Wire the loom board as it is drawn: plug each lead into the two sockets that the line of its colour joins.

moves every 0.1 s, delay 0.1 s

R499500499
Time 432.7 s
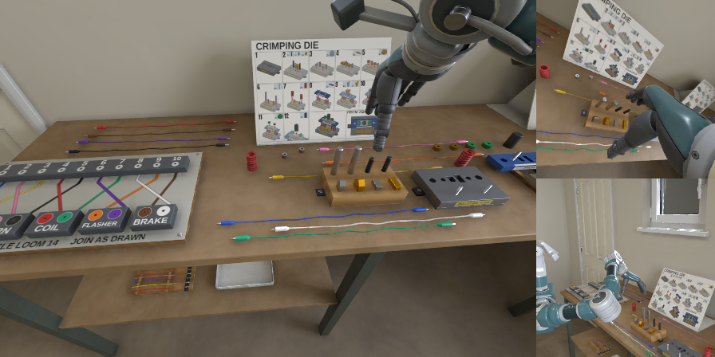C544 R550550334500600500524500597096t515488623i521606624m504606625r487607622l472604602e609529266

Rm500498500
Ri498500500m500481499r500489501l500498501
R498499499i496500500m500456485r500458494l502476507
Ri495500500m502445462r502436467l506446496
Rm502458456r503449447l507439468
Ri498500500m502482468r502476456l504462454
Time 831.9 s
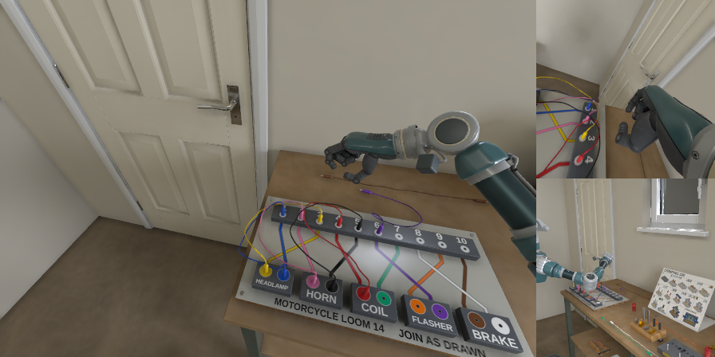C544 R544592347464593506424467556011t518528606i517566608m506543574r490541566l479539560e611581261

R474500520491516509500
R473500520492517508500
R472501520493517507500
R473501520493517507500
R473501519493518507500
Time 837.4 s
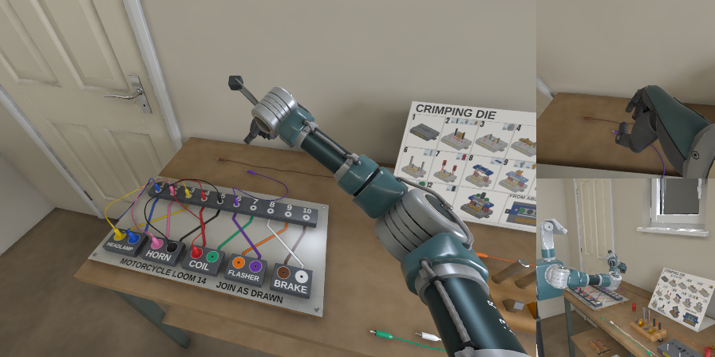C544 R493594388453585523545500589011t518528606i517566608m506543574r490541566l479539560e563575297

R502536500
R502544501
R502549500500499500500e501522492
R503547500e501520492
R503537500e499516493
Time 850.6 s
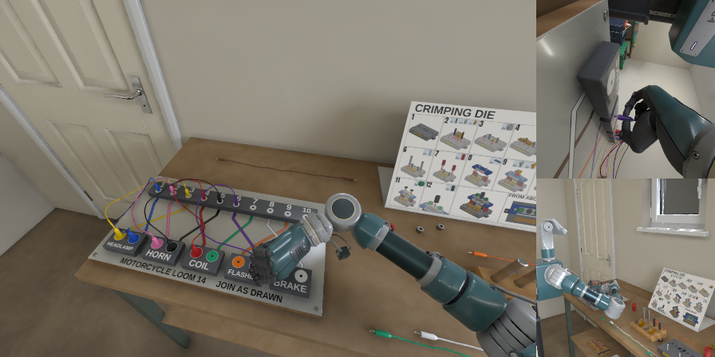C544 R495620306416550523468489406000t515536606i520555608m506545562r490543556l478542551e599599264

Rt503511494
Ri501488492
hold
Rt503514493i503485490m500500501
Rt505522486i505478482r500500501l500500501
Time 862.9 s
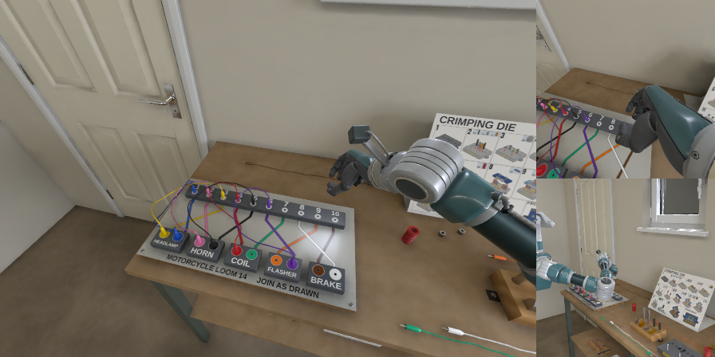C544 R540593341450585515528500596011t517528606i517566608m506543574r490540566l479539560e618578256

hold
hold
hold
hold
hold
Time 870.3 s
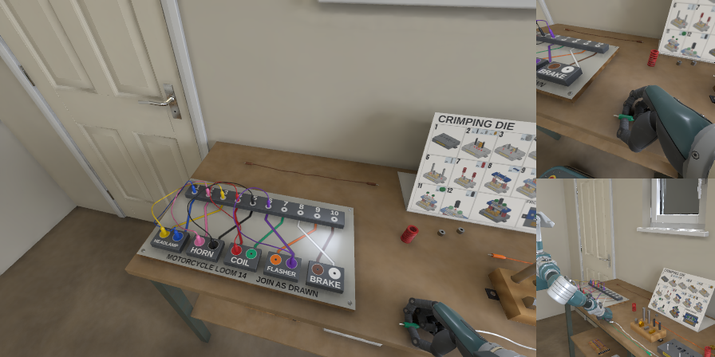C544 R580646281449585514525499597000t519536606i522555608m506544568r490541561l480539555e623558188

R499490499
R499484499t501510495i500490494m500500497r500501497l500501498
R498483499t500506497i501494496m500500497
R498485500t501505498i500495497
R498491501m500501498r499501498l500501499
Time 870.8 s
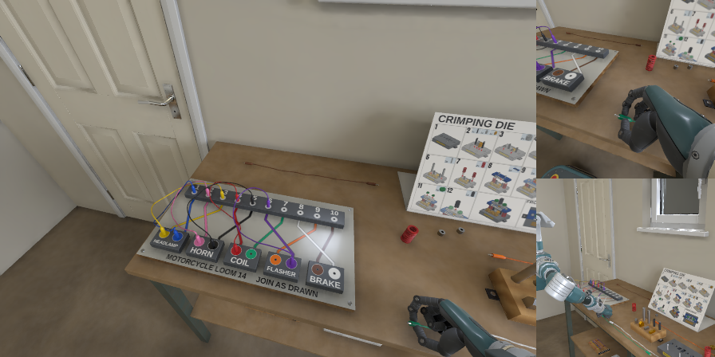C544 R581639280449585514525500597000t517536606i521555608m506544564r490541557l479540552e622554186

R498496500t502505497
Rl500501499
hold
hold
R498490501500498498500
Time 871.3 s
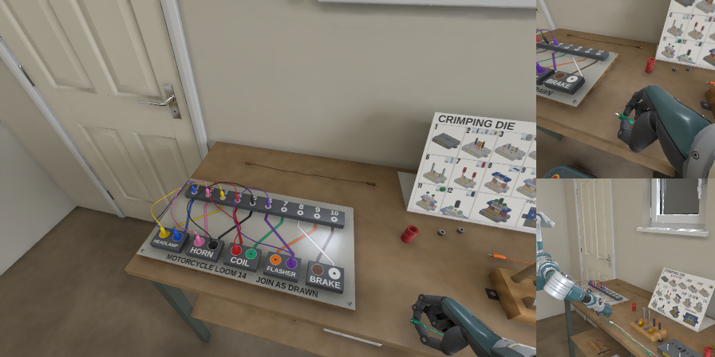C544 R580638280449585514525500597000t518535606i520555608m506545562r490542556l478541551e622553185

R498477501499495495500
R497462501498492492500
R496452501498489490500
R496446501499487489500t501506497i500494497r500501500l500501500
R496443501499486489500t501507496i500493496e493497487
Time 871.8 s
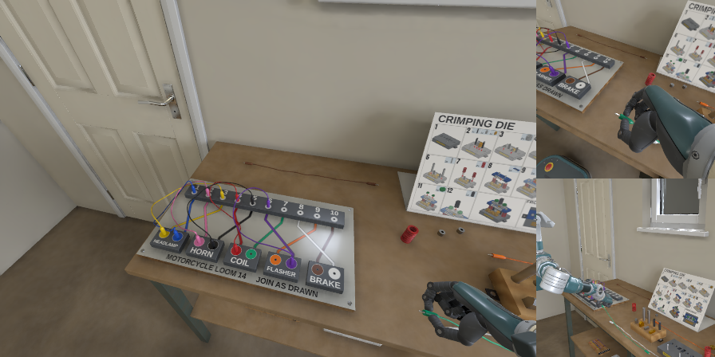C544 R581621281458590506513500599000t518535606i520555608m506545562r490542556l478541551e620546182

R496442502500486489500t502509495i501492495e496503490
R497442503500487489500t502510495i502491495e500507497
R497442505501487489500t502511494i502490494
R498443508501486489500t502512493i502489493
R499443510501486489500
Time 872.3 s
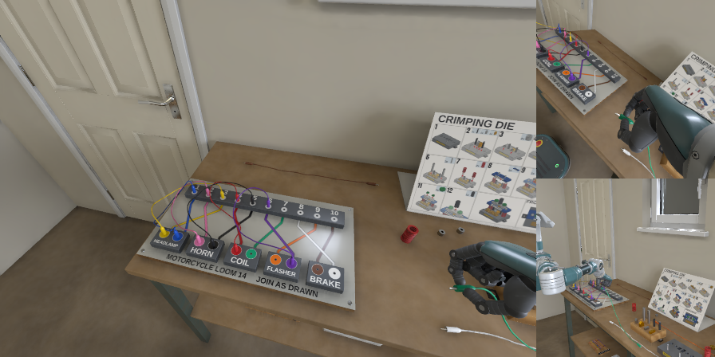C544 R581592282476597498489499599000t518535606i519555608m506545562r490543556l478542551e619547180

R499444511501487489500
R499444511502487489500
R499444511503487489500
R500444510504487489500
R500444510504487489500
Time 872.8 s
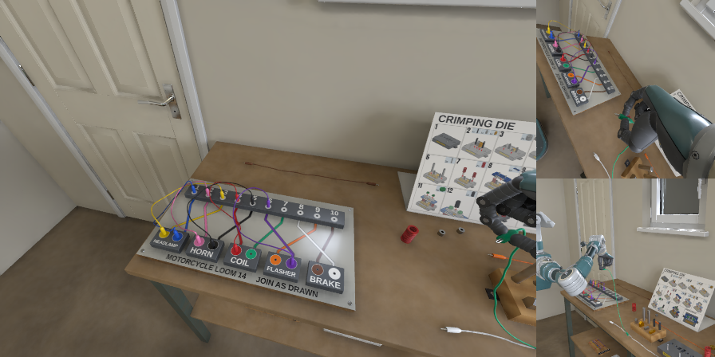C544 R582563288496600499466500594000t518535606i521555608m506545562r490543556l478542551e626551199

R500444509504487490500
R499444509505487490500e499486552
R499444509506487490500e496480545
R500443509506487490500
R500445509507487490500t502511495i500490494
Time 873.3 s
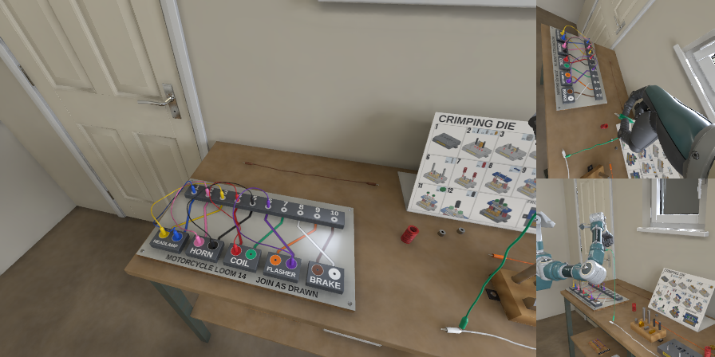C544 R583534294513599509445499583000t518535606i521555608m506545562r490543556l478542551e628547226

R499448512507487491500t502512494i500489493e489470528
R497459517506490493500e489473521
R495471522504493495500t502511494i502490494e489477518
R493485529502497497500t502512493i502489493e491484514
R491493532t502511494i502490494e491488515
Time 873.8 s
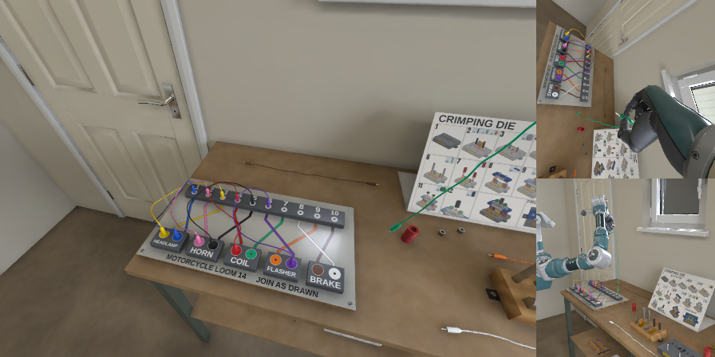C544 R583513303522595521430500572000t518535606i519555608m506545562r490543556l478542551e622533242

R491498533t502512493i502489493e491493518
R490499533t502510495i499491494e490495520
R490499533t502506497i499494496
R490499533t501505497i501496497
R490499533
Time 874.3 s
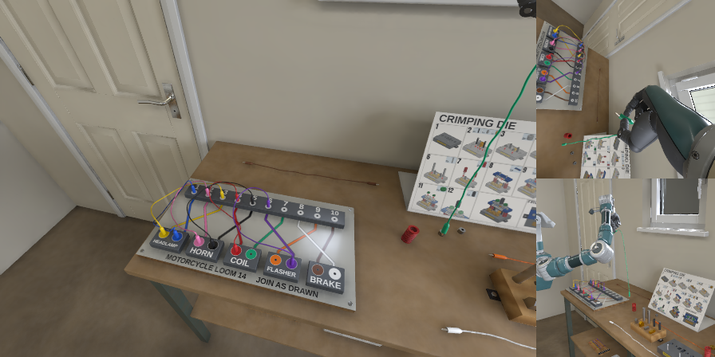C544 R579512321522595521431500572000t518535606i519554608m506545562r490543556l478542551e616527252

R490500533
R490499533
R491499532
R492499529
R492500524t501507497i501494497
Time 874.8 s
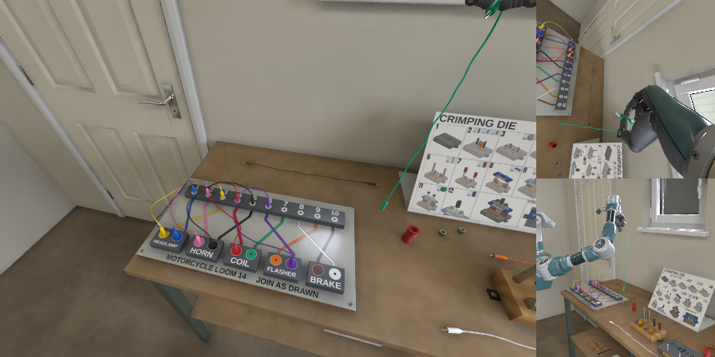C544 R576512338522595521431500572000t518535606i519555608m506545562r490543556l478542551e609524263

R495499514t501508496i501493496
R497499504t501505498i501495498
hold
hold
Ri501495497
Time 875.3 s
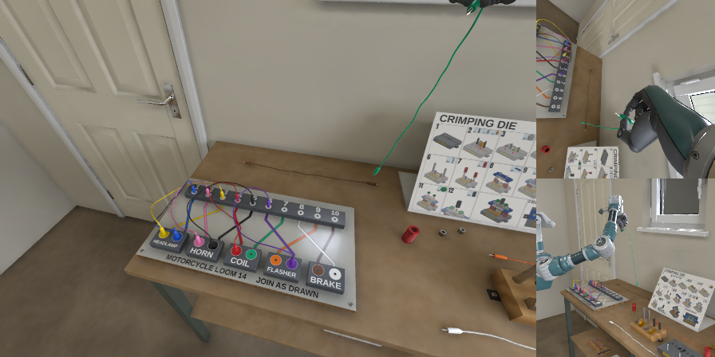C544 R574512343522595521431500572000t519535606i519555608m506545562r490543556l478542551e605523267

hold
hold
hold
R499499498
hold
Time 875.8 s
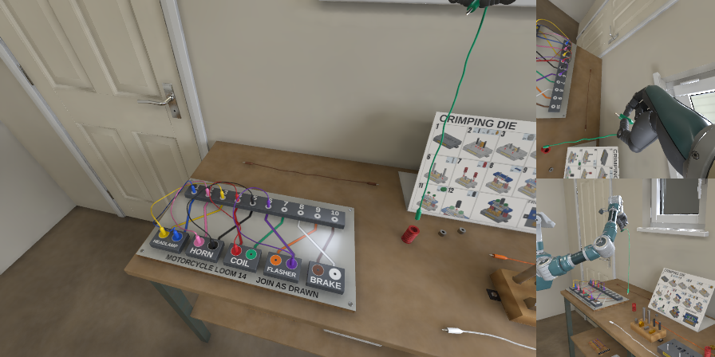C544 R574512343522595521431500572000t519535606i519555608m506545562r490543556l478542551e605523267

hold
R498499499
B502501500
B510505500
B522511500
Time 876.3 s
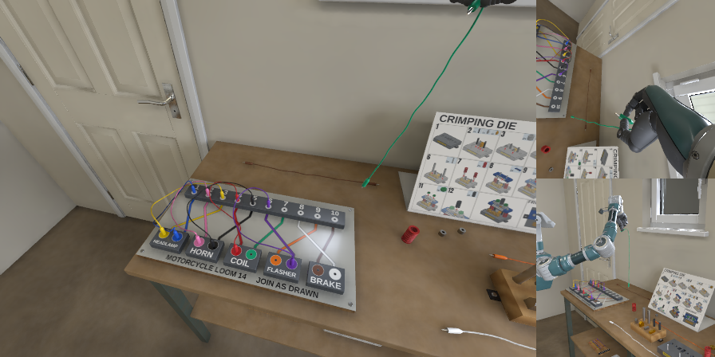C544 R574512343522595521431500572000t519535606i519555608m506545562r490543556l478542551e605523267

B530516500
Rt500506497 B530517500
B521512500
hold
hold
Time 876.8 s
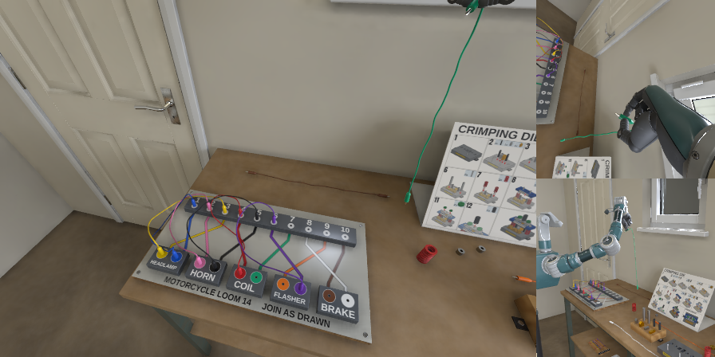C544 R574512343522595520431501572000t518535606i519555608m506545562r490543556l478542551e606523264

hold
hold
hold
hold
hold
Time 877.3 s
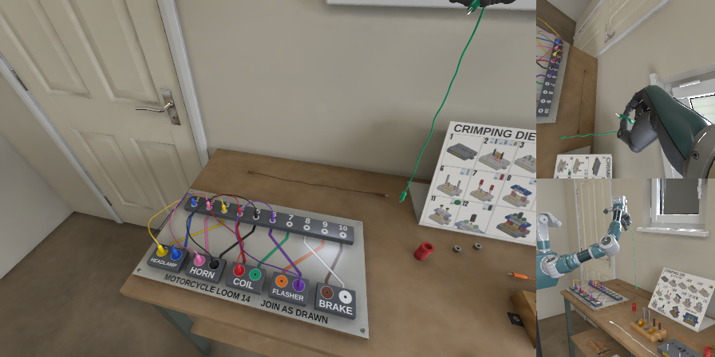C544 R574512343522595521431500572000t518535606i519555608m506545562r490543556l478542551e605523267

hold
hold
hold
hold
R488500504501498499500
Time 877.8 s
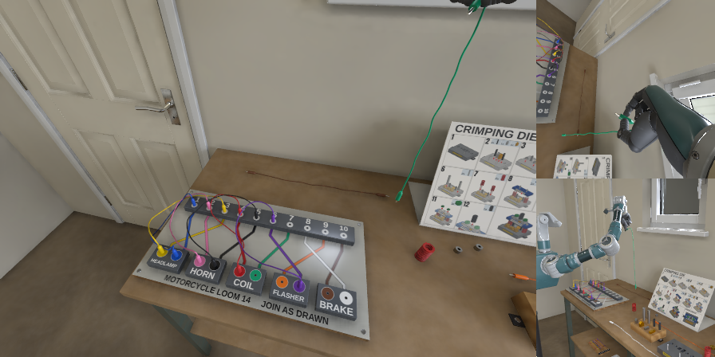C544 R575512343522595521431500572000t518535606i519555608m506545562r490543556l478542551e605523267

R476500509502495498500
R462500516504492496500
R454499520505490495500
R449499522506489495500
R447500523506488495500e474495520
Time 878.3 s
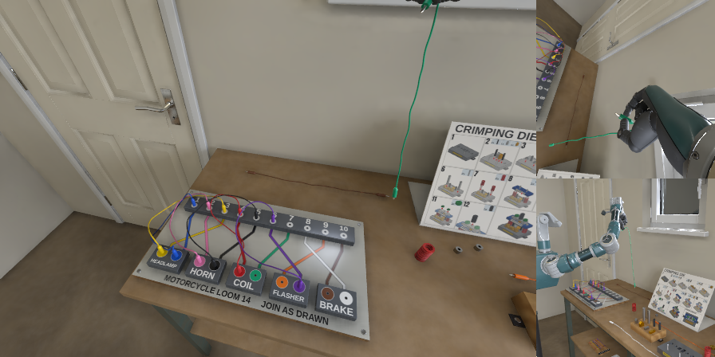C544 R559512351524593529423500563000t518535606i519555608m506545562r490543556l478542551e599522273

R447502523507488496500
R448503524507488496500t500506497
R449508526508488496500t500507496i501493496
R450511527508488496500t500506497i501495497
R452515528508488497500t500507496i501493496
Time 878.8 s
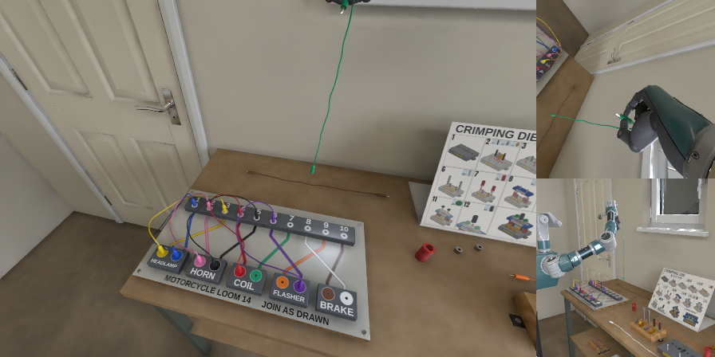C544 R533514365523586545411500545000t518535606i519555608m506545562r490543556l478542551e585521284

R454517528508488497500t500509495i502492495e473509517
R455520529508488497500t500510495i502491495e472510516
R456522529508488498500t500511494i502490494
R460527527508488498500t501512494i502489493
R469531521508488499500
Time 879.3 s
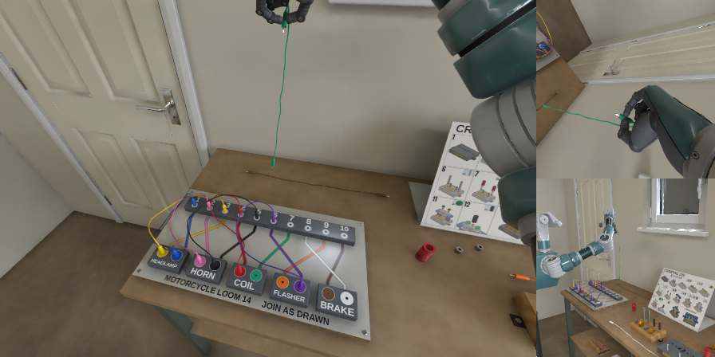C544 R511523380516578560403500525000t518536606i519555608m506545562r490543556l478542551e570526293

R493536505506492499500
R517539488t501508496i502492495
R536533475t501507496i502493495e551529486
R543525470t500506497i501494496e552524480
R545516468i501493496e548520476
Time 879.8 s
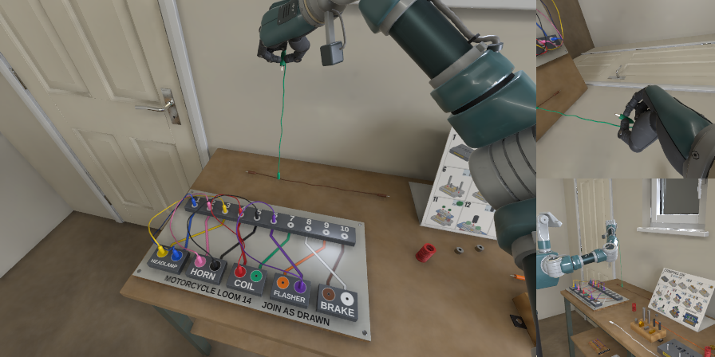C544 R515541378511574567401500516000t518536606i519555608m506545562r490543556l478542551e579540293

R545514467t500508496i501492495e545519473
R545514468t501509495i502491494e542518471
R545517469500499500500t501510494i502490493e540519468
R543523470501496500500t501512494i502489493e540523462
R542528470503493499500
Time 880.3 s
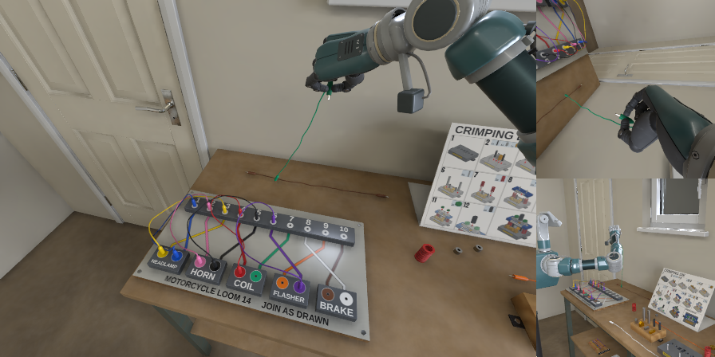C544 R538550362510573567401500515000t517536606i519555608m506545562r490543556l478542551e603550278

R541530472504492499500
R539533473504492499500
R537536474504492500500
R536538475505492500500t502510494i498490494
R533542478505492499500t502509494i497491494
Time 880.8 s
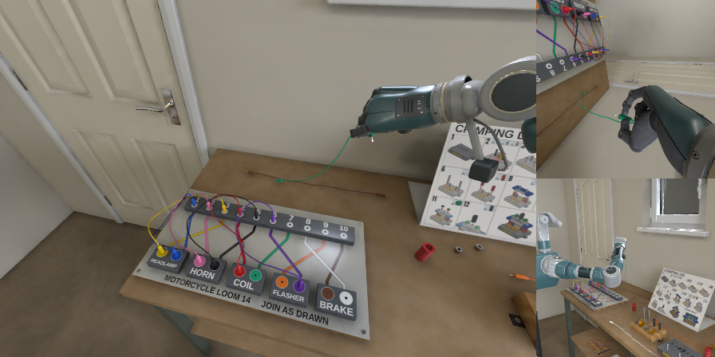C544 R558566349500568573400499501000t517536607i523555608m506545562r490543556l478542551e619564256

R528546481504492499500t502506496i497494496
R520551485504492500500t502505497i498495497e507517465
R512554490505492500500e504516471
R496553494506491500500
R479547496506490501500
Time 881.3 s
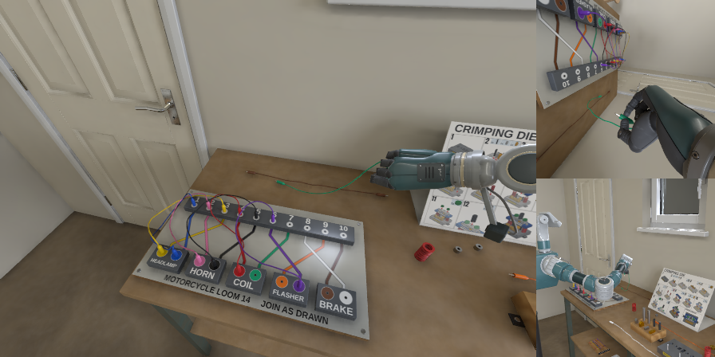C544 R569591341489561578401500486000t518535606i519555608m506545562r490543556l478542551e624574235

R460533499505490501500
R449521501505491501500
R443513503505491500500t501506497
R443511503504491501500e485517525
R443511503504492501500e483516527
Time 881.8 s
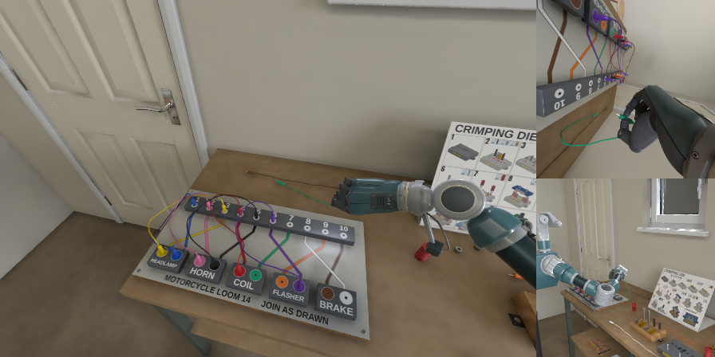C544 R546605341474554580405500470000t518535606i519555608m506545562r490543556l478542551e620585240

R444511503504492501500e481518526
R445514502504492502500e478520525
R450518503504493502500e478520521
R467526501503495501500
R485529500
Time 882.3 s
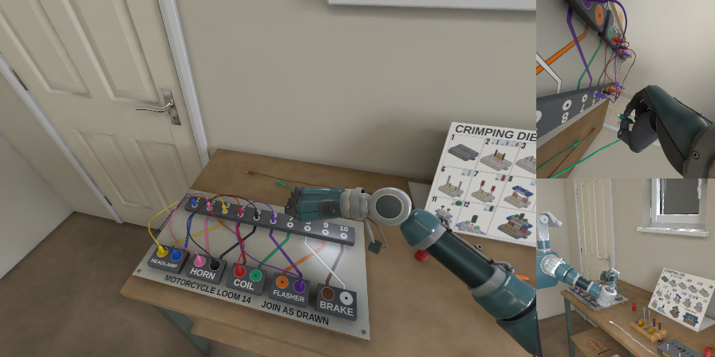C544 R519613343462547580410500457000t518535606i519555608m506545562r490543556l478542551e610594253

R497524499
R499515499
R499510500
R498507500
R499504499
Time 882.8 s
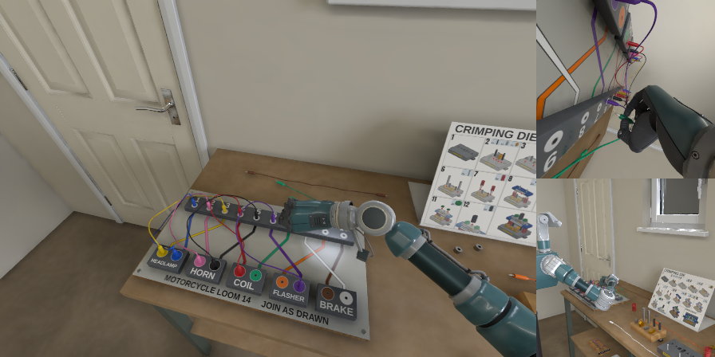C544 R518623343461547579410500456000t518535606i519555608m506545562r490543556l478542551e606600253

R499501499
hold
hold
hold
hold
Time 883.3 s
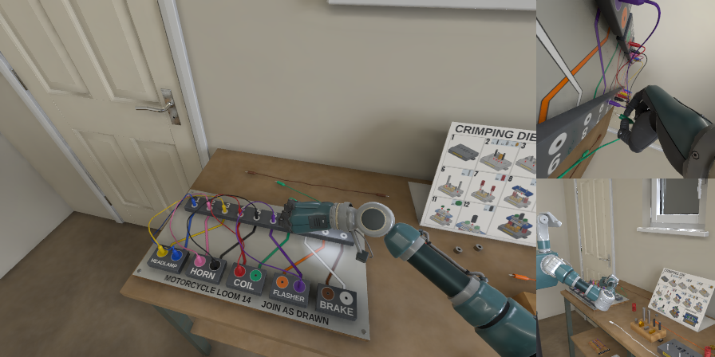C544 R518623343461547579410500456000t518535606i519555608m506545562r490543556l478542551e606601253

hold
hold
hold
hold
hold
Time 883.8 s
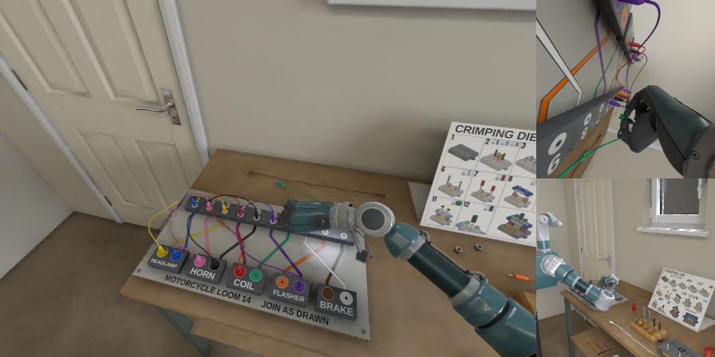C544 R518623343461547579410500456000t518535606i519555608m506545562r490543556l478542551e606601253

hold
hold
hold
hold
hold
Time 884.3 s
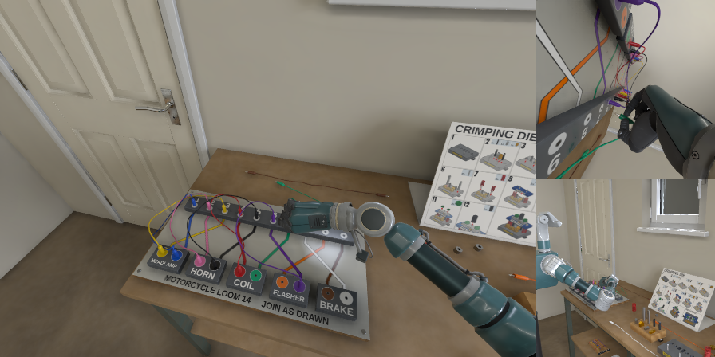C544 R518623343461547579410500456000t518535606i519555608m506545562r490543556l478542551e606601253

hold
hold
hold
hold
hold
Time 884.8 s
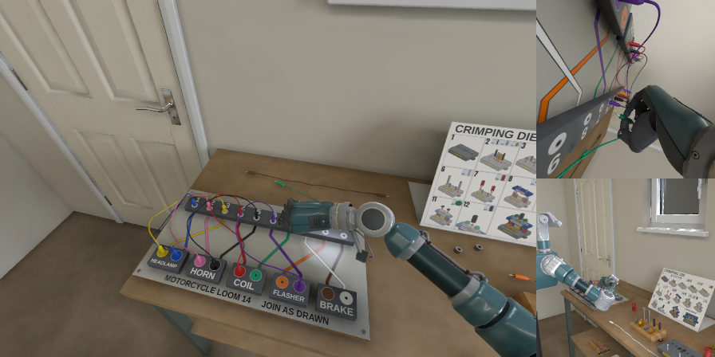C544 R518623343461547579410500456000t518535606i519555608m506545562r490543556l478542551e606601253

hold
hold
hold
hold
Rt500505497
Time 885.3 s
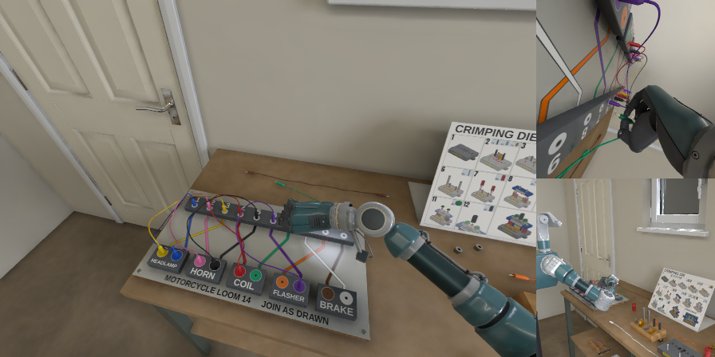C544 R518623343461547579410500456000t518535606i519555608m506545562r490543556l478542551e606601253

hold
hold
hold
hold
hold
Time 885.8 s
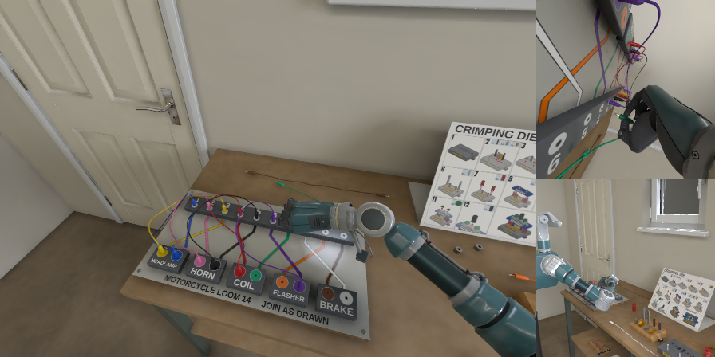C544 R518623343461547579410500456000t518535606i519555608m506545562r490543556l478542551e606601253

hold
hold
hold
hold
R499506500499500501500
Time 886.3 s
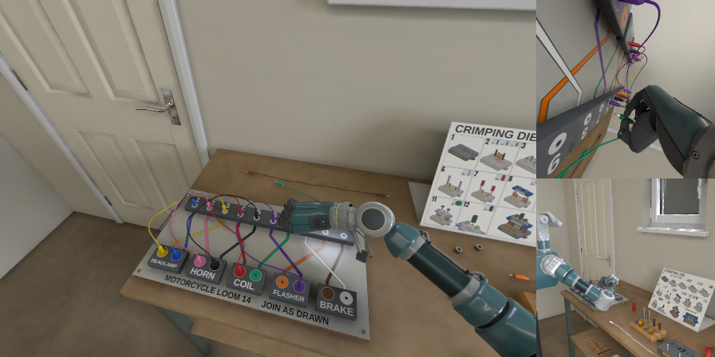C544 R518623343461547579410500456000t518535606i519555608m506545562r490543556l478542551e606601253

R500512500498500502500
R500515500498500503500
R499513500
R499510499499501501500
R499506498
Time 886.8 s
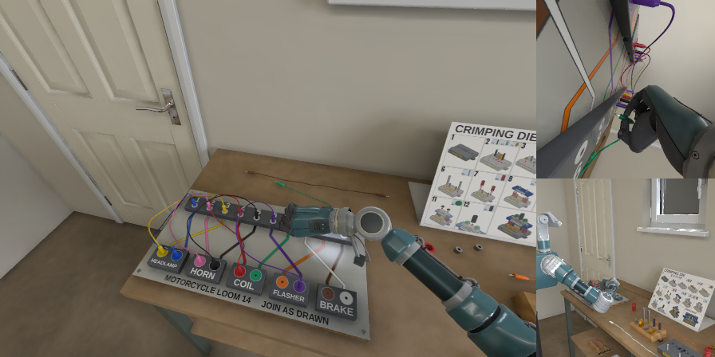C544 R518629343460547578410496456000t518535606i519555608m506545562r490543556l478542551e604604251

R499504498
R499504498
R499503497
R499501496
R499500495t500506497
